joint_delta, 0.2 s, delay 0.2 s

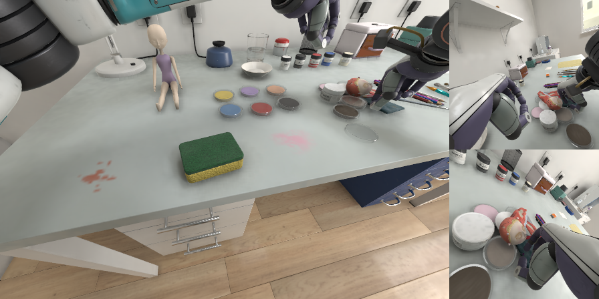R joints -15 87 56 125 62 -99 75, 501 -468 3, 0 0 -100, 65 -76 0, 1, tips 18 33 104, 19 62 105, 7 37 86, -8 32 78, -18 33 70. L joints 127 -1 -84 77 93 -37 38, 581 -323 126, -14 -52 -84, -61 71 -34, 0, tips 17 -40 104, 20 -52 101, 7 -34 78, -8 -30 71, -17 -31 63. Torso joints 64. Camera 243 -17 209, 67 -15 -73, -21 -98 0

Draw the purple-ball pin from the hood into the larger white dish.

R499500499501499501501501t500500500i500500500m500500500r500499499l501500500 Lt501498499i500502499m500500500r500500499l500500500
